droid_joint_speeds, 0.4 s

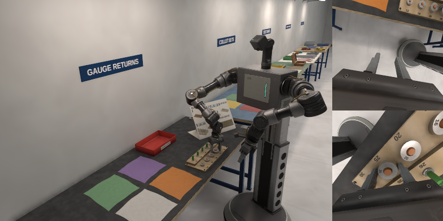R joints 71 19 -122 112 -60 -30 99, 343 -161 34, 0 0 -100, 99 -16 0, 58. L joints 99 44 -123 111 -43 -2 85, 503 233 213, 12 -32 -94, -94 -35 0, 42. Torso joints 925. Base. Camera 1478 1082 985, -47 -81 -34, -86 51 -5

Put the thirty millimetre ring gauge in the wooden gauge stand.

[0.27, 0.08, 0.10, 0.37, -0.24, 0.13, 0.31, 0.47, 0.00, 0.00, 0.00, 0.00, 0.00, 0.00, 0.00, 0.62, 0.000, 0.000, 0.000, 0.000]
